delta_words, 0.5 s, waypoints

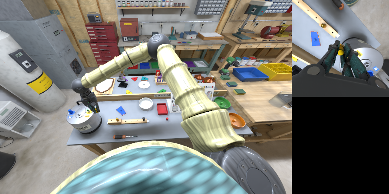R -375 604 420, 0 100 0, -88 0 -47, 15. Base. Head -20 48. Camera 860, 0 74 67, 100 0 0

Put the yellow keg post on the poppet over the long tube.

R left 78 up 15 away 4 ccw 12 close 6 E501500
